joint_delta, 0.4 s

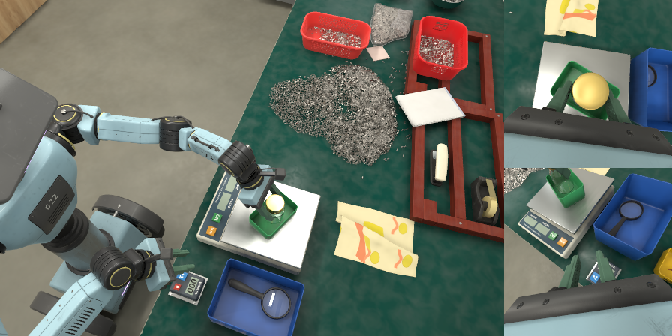R joints 102 33 -82 102 -97 64 30, 520 -23 151, 48 47 -74, 70 -71 0, 30. L joints 86 17 -46 57 47 -92 20, 686 200 145, 53 -4 -84, -9 -100 -1, 59. Torso joints 40. Camera 747 -222 1053, -15 49 -86, 94 33 2

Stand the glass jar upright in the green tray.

L487506495512502509507523
